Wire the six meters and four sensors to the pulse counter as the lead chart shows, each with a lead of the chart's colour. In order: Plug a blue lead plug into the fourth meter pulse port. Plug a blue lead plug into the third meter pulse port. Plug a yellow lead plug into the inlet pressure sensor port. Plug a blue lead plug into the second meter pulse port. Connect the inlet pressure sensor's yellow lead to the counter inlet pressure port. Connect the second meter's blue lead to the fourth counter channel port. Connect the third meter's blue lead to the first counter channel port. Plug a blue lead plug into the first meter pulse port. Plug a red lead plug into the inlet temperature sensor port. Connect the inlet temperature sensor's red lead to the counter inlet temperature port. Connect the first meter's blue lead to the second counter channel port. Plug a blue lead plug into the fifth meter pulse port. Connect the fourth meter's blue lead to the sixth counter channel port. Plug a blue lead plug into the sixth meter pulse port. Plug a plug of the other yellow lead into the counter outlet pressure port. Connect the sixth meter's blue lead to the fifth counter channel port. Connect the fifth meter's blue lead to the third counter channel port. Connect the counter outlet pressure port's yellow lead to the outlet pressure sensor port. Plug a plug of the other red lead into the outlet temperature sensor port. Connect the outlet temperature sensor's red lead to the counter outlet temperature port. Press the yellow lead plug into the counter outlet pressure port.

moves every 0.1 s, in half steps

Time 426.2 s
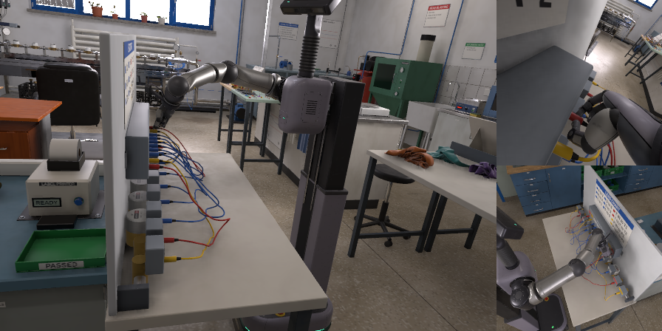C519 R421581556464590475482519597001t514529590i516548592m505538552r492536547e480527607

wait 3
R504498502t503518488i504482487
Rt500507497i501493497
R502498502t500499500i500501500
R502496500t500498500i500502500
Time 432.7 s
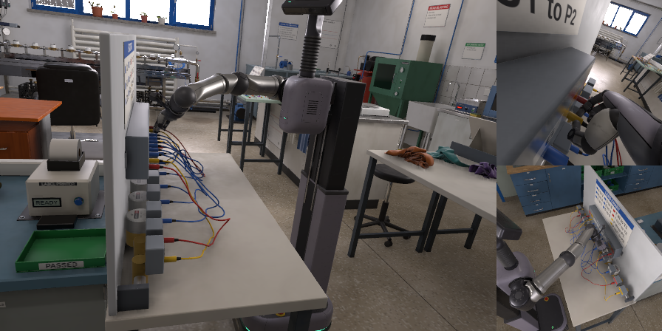C519 R424581545452587489477500597002t513529590i515549592m505538552r491536546e491535588

R506500502
R510500503
R510500503
Rt503519487i505479484
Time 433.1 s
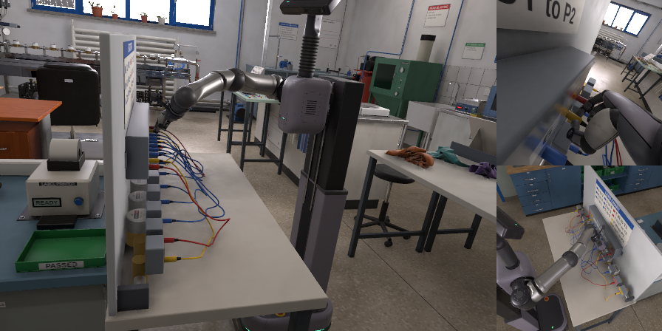C519 R424581545452587489477500597002t515529590i515548592m505538552r491536546e489532591

Rt503521485i506478482
R506498502
hold
Rt502517489i504482487
R504498502t500506497i501493497
R502498500t500499500i500501500
Rt500498500i500502500
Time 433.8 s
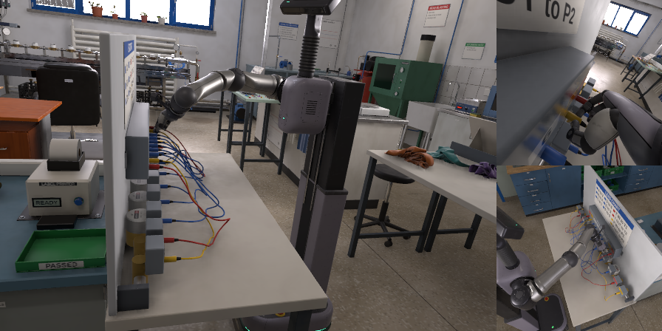C519 R424581546453587489477500597002t515529590i515548593m505538552r491536546e489532591

R502496500t501496500i500504500
R504488502t500495500i499504500
R510474503t500493500i499508499m500499504r500499504
R527448508t499496500i499506499m500500505r501497505
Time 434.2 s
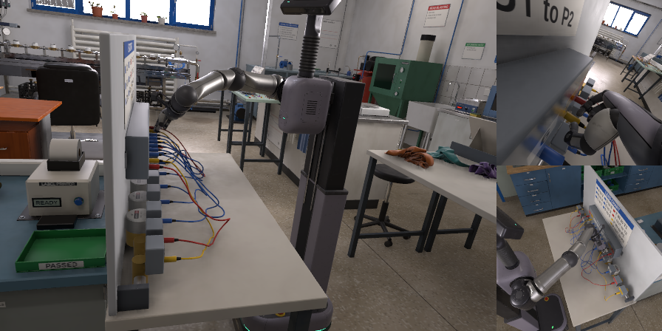C519 R425579546453587489477500597010t515524590i515553592m505538553r491536547e489531592

R545426511m500500505r501498506
R568420519t499491501i499509500m500500505r500499505
R588428526t498485504i498517505m500499504r500500504
R604438529t499483510i499522513m500499504e504418554
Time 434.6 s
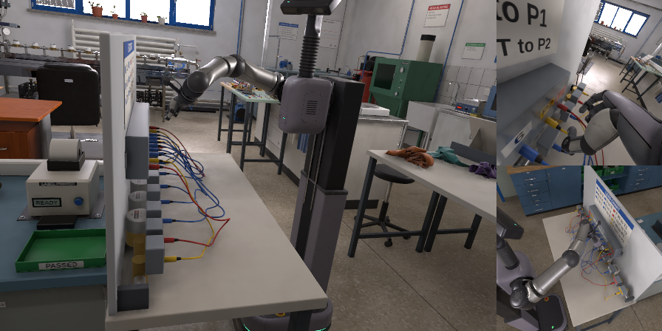C519 R435566549452587489476500597024t514515592i513564593m505537560r491534554e487518600

R610448530t499481512i499522512e525408542
R610454530t502481509e544402529
R602460529t501486504i501508500e558404520
R578470523t500492500e547432513
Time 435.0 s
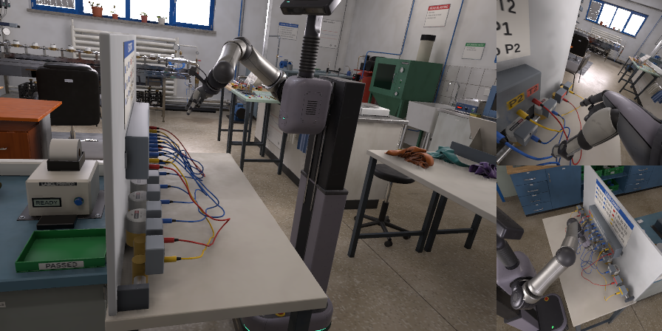C519 R454558554452587488476500597058t514492604i512587604m505537562r492534555e493501606

R549482515t498497499
R523492506
Rt499500500
hold
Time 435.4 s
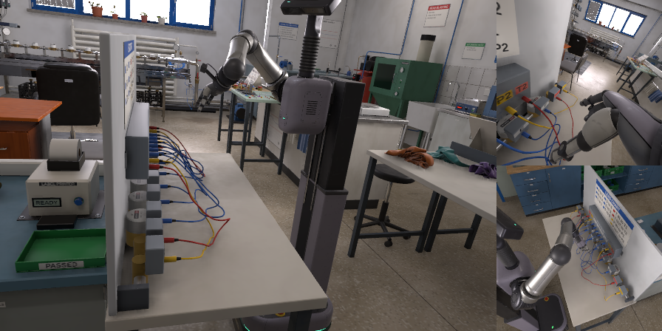C519 R460556556452587489477500597060t513489603i513587605m505537562r492534555e497496607

hold
hold
hold
hold
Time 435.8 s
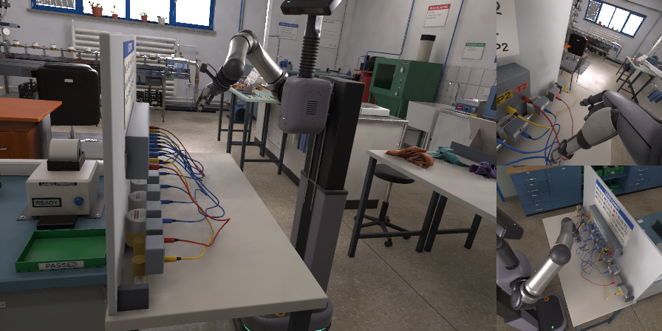C519 R460556556453587489477500597060t513490603i513587605m505537562r492534555e497496607

hold
hold
hold
hold
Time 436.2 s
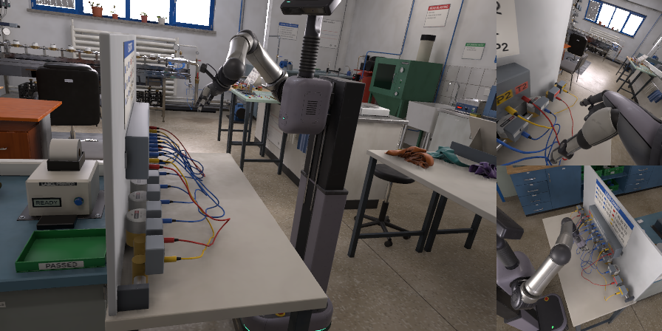C519 R460556556453587489477500597060t513490603i513587605m505537562r492534555e497496607

done
